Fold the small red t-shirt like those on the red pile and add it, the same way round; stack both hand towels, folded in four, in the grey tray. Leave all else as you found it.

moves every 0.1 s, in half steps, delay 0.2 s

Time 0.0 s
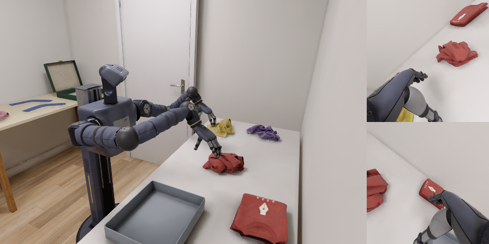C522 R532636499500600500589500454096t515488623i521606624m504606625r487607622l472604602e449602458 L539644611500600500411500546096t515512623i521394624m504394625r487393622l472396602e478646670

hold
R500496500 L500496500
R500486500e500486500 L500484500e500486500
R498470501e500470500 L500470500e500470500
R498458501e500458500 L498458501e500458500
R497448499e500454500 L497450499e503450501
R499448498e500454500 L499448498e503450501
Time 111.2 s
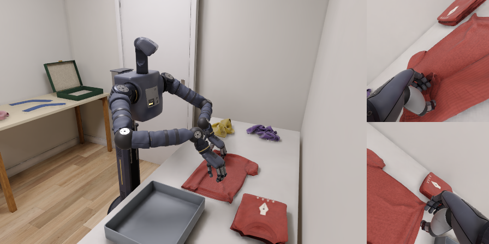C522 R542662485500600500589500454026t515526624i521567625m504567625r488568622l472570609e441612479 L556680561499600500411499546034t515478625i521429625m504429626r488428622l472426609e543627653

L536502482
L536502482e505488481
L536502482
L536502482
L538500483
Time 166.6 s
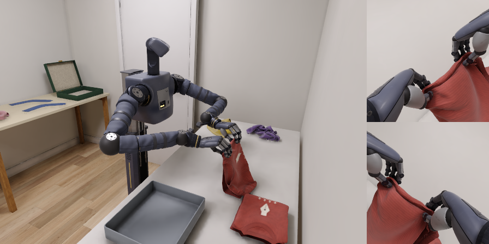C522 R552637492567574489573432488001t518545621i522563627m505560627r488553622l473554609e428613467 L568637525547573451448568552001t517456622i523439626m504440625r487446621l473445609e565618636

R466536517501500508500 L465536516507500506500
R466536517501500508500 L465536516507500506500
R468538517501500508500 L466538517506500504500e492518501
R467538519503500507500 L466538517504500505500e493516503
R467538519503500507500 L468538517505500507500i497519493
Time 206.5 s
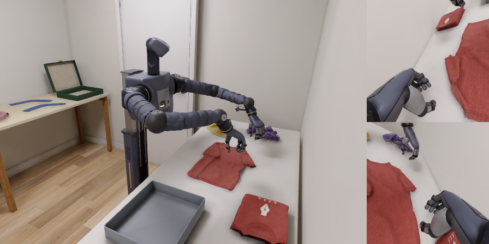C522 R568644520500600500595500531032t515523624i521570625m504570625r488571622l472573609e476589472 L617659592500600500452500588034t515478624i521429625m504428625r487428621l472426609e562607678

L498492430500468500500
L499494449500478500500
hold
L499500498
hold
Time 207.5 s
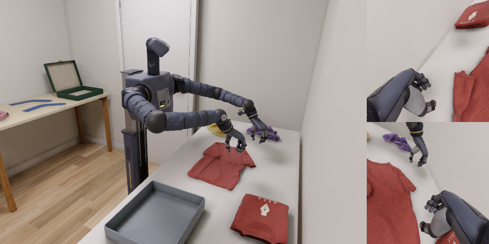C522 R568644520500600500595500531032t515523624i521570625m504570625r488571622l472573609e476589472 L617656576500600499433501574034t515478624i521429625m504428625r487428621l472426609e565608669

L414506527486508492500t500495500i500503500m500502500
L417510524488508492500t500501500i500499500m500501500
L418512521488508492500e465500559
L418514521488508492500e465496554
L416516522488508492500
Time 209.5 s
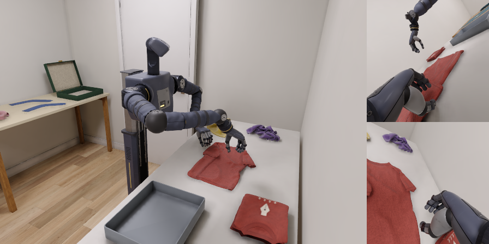C522 R568644520500600500595500531032t515523624i521570625m504570625r488571622l472573609e476589472 L538677595521587455464550579031t515476624i521430625m504430625r487429621l472427609e528617710

L498512501
L501506497
L503502492
L507500484
L511500479
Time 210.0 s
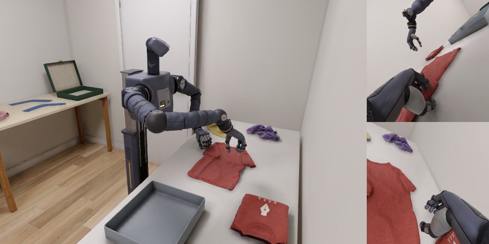C522 R568644520500600500595500531032t515523624i521570625m504570625r488571622l472573609e476589472 L537681595521587455464550579031t515476624i521430625m504430625r487429621l472427609e527620709

L513500473
L515500473
L510498481
hold
hold
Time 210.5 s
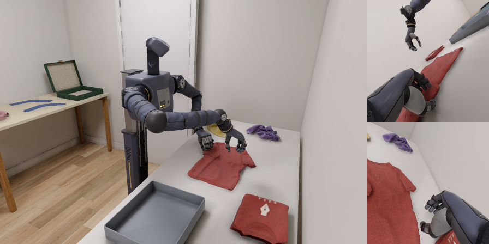C522 R568644520500600500595500531032t515523624i521570625m504570625r488571622l472573609e476589472 L541681589521587455464550579031t515476624i521430625m504430625r487429621l472427609e530625705

hold
Lt500496500i500505500m500505500r500505500l501505500
hold
Li500506500m500505500r500505500l500505500
Lt500497500i500506500m500505500r500505500l500505500
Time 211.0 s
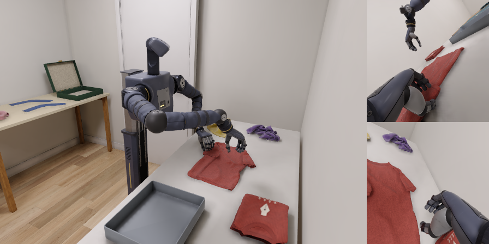C522 R568644520500600500595500531032t515523624i521570625m504570625r488571622l472573609e476589472 L541681588521587455464550579027t515475624i521432626m504433625r487432621l472429609e530625705

Lt500497500i500506500m500505500r500505500l500505500
Lt500497500i500506500m500505500r500505500l500506500
Lt500497500i500506500m500505500r500505500l500505500
Lt500497500i500506500m500505500r500505500l500506500
Lt500496500i500506499m500505500r500505500l500506500
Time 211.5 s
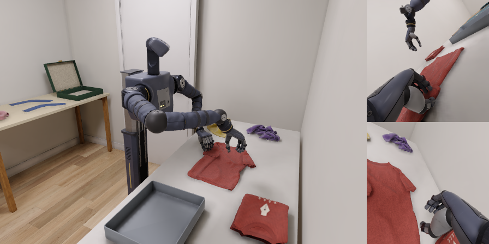C522 R568644520500600500595500531032t515523624i521570625m504570625r488571622l472573609e476589472 L541681588521587455464550579014t515470624i521441626m504440625r487439622l472438609e530625705

Lt500496500i500507499m500505500r500505500l500506500
Lt500496500m500505500r500505500l500506500
Lt500496500i500504499m500505500r500505500l500506500
Lt500496500i500504499m500505500r500505500l500505500
Lt499496500m500505500r500505500
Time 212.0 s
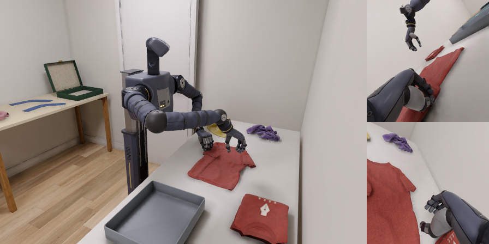C522 R568644520500600500595500531032t515523624i521570625m504570625r488571622l472573609e476589472 L541681588521587455464550579000t516465624i521450625m504448625r487447622l472447610e530625705

Lt500495500
Lt500494500
Lt500493500
Lt500492499
Lt500491499i500502499
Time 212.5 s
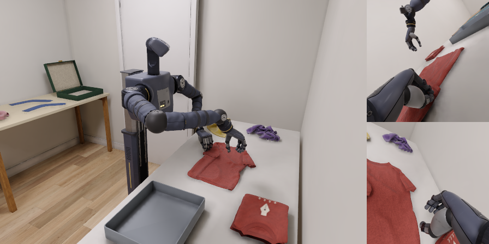C522 R568644520500600500595500531032t515523624i521570625m504570625r488571622l472573609e476589472 L541681588521587455464550579000t515462625i521451625m504453626r487453622l472451610e530625705

Lt501485495i499507498m500504498
Lt503475488i498513494m501507496
Lt504465483i497520491m501509495
hold
Lt505469485m501508495
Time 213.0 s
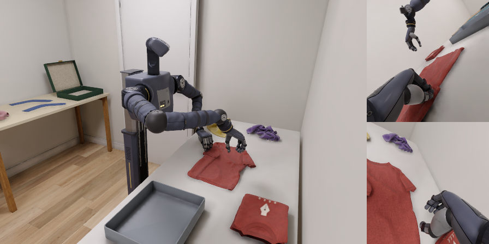C522 R568644520500600500595500531032t515523624i521570625m504570625r488571622l472573609e476589472 L541681588521587455464550579000t514456624i521449626m504454626r487453622l472451610e530625705

hold
hold
L500492500506494504500t505475487i497517492m502505496r500498500l500499500
L499484498512488508500t503492495i499504497m501497499r500493500l499494500
L497482499514486509500t502510500i500489501m500486501r500485500l499482501
L496484500514486509500t501518501i499487500m500486501r500482501l501487500
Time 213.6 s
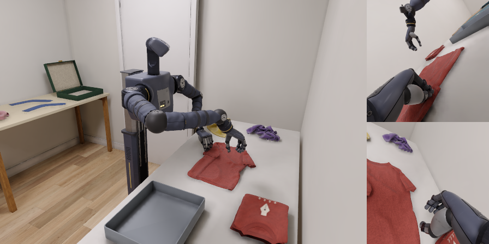C522 R568644520500600500595500531032t515523624i521570625m504570625r488571622l472573609e476589472 L541679588521588458460547579000t514452624i522449626m503453625r487452622l472450609e532624704

L496486500516484509500t500518502i499488501m500489501r500489500l501489500
L496490500516484509500i499494499m501492500r500495500l501495499
L496494500514486509500
L496496500514486509500
L496498500515480511500i500499500e514528464
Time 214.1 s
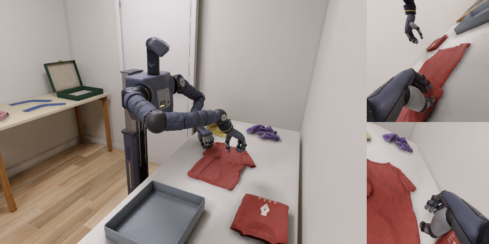C522 R568644520500600500595500531032t515523624i521570625m504570625r488571622l472573609e476589472 L539676589517595473446532578020t515471625i521435626m504437625r487435622l472433610e535628699

L497500497516476513500
L495504498514474514500
L495506498514474514500
L493508498514474514500
L495510498513476512500
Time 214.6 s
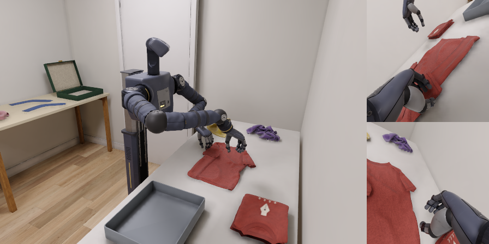C522 R568644520500600500595500531032t515523624i521570625m504570625r488571622l472573609e476589472 L538677589510599489428515568022t515472625i521435625m504435625r487434622l472432609e537637689

L497508497509484507500
hold
hold
L500498500500500500500
hold
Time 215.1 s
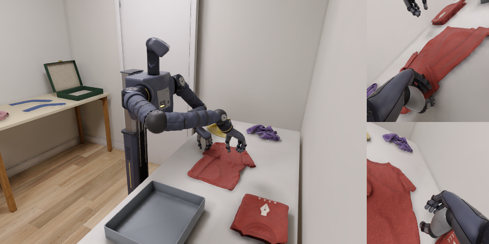C522 R568644520500600500595500531032t515523624i521570625m504570625r488571622l472573609e476589472 L537679589503600498418504558022t515472625i521435625m504435625r487434622l472432609e537642682

L500500500
Lt500502500i500499500m500498500r500498500l500499500
L504504499496500495500
L509506496492500490500i500499500l500499500
L512510498491500488500
L512510498491500488500
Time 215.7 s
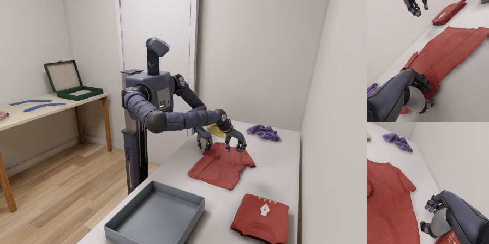C522 R568644520500600500595500531032t515523624i521570625m504570625r488571622l472573609e476589472 L537679589505600496419507558025t515473625i521434625m504433625r487433622l472431609e536642683

L507510497495500491500
L501512497
L497514499
L500514500t501497499m500501500r500504500l500503500
Lt500498500i500502500m500502500r500502500l500501500
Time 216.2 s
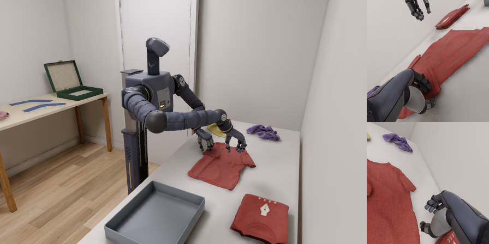C522 R568644520500600500595500531032t515523624i521570625m504570625r488571622l472573609e476589472 L540682588512599491419515557025t515474625i521433625m504433625r487432622l472431609e534642685

L500502500499500498500
L502502499t500499500i500501500
L502504499499500498500r500503500l500503500
Lt501494498i500502499m500502499r500506500l500506500
L502502499499500498500t501489497i500506499m500503499
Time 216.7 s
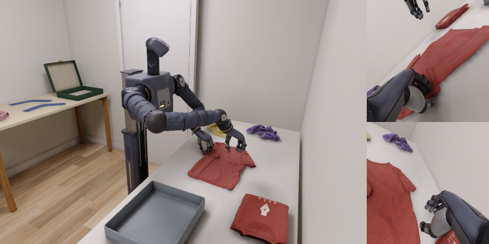C522 R568644520500600500595500531032t515523624i521570625m504570625r488571622l472573609e476589472 L540683588513599491419516557021t515472625i521435625m504435625r487435622l472432609e533643685

L502502499497500497500t502483495i500508498m500504499
L502500499t502480493i499511497m500505498
L500500500499500498500t502481492i499510496m500506498r500501500l500501500
L502500499499500496500t501488495i499508497r500502500l500502500
Lt501492497i500507498r500502500l500503500
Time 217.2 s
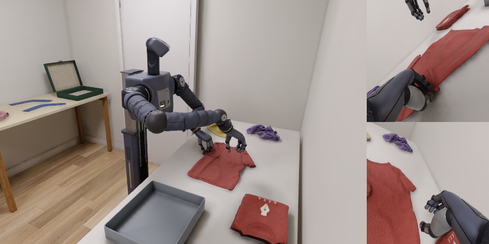C522 R568644520500600500595500531032t515523624i521570625m504570625r488571622l472573609e476589472 L540683587515598489420518557000t516455620i521442624m504440623r487440622l472438609e533643686

L502500499497500497500t502490496i500509497m500502500r500502500
L502500499496500495500t502485493i500513496m501504499r500502500l501502500
L502500499495500493500t502484492i499514495r500502500
L501500497495500493500t502483492m500505499r500502500l500502500e501498502
L501500497495500493500i499514495r500502500
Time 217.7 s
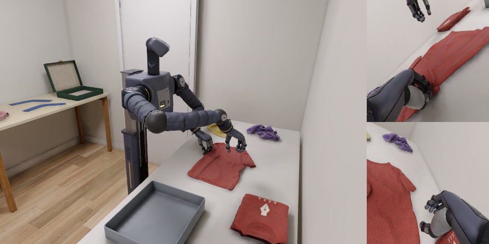C522 R568644520500600500595500531032t515523624i521570625m504570625r488571622l472573609e476589472 L541683587519597487421523556000t516454620i521442624m504444623r487443622l472442609e532643687

L504500499495500491500
L504502499495500491500t503482491i500516494m501505498r500502500l500502500
Lt503481491m501506498
Li499516494
Lr500501500
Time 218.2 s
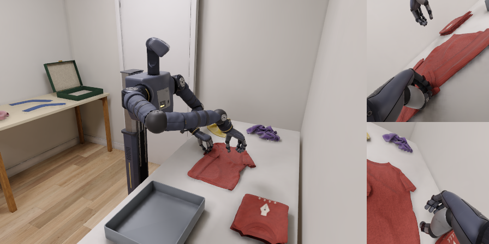C522 R568644520500600500595500531032t515523624i521570625m504570625r488571622l472573609e476589472 L542683586525595482423531555000t516454620i522442625m504445624r487446622l472444609e531643687

Lt502481490m500506497r500501500l500501500
Li498517493
Lt502480490
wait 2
L506484498501500504500r500501500
L511468496505500509500l500501500
L513460495508500510500
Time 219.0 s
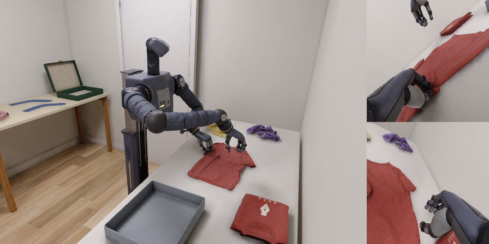C522 R568644520500600500595500531032t515523624i521570625m504570625r488571622l472573609e476589472 L542682586524595483422530555000t516453621i522442625m504445624r487448622l472446609e532642687

L513462495508500510500m500507497
L513462495506500510500
L511464496506500510500
L507478497
hold
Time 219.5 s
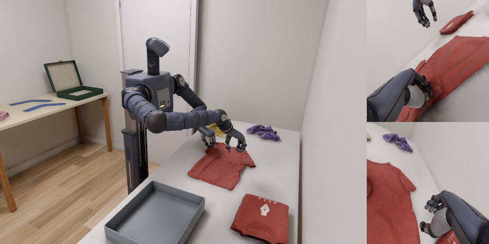C522 R568644520500600500595500531032t515523624i521570625m504570625r488571622l472573609e476589472 L545672585515598489420519557000t516453621i522442625m503446624r487448622l472447609e538640683

L500498500
hold
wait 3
L522490491508494510500
L544480485514490520500e541490456
L551480482514488525500e543486451
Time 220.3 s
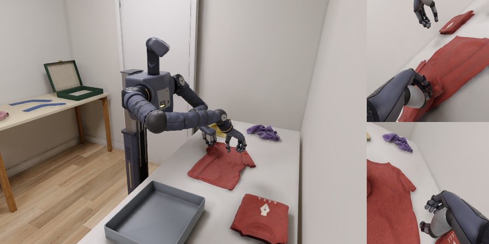C522 R568644520500600500595500531032t515523624i521570625m504570625r488571622l472573609e476589472 L547671585512599492418515556000t516453621i522442625m503446624r487448622l472447609e540640681

L549484483514488525500e536488454
L548490486516488524500e531492454
L549494487515488522500e528492455
L547500488512488521500e522494462
L547508488510488520500e516494468
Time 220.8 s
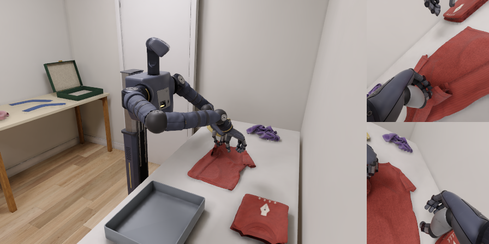C522 R568644520500600500595500531032t515523624i521570625m504570625r488571622l472573609e476589472 L561667581488599506412486546000t516453621i522442625m503446624r487448622l472447609e550637668

L546516491508486521500
L544522492508486521500
L542526492508488521500
L539532491507488519500
L538540492508488514500i498518493
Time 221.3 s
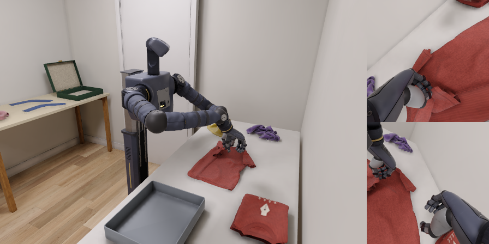C522 R568644520500600500595500531032t515523624i521570625m504570625r488571622l472573609e476589472 L571672579469594511412467534000t516453621i522442625m503446624r487448622l472447609e553637660

L532542494505490513500
L518528497
L506510500r500501500
Lt503480490
hold
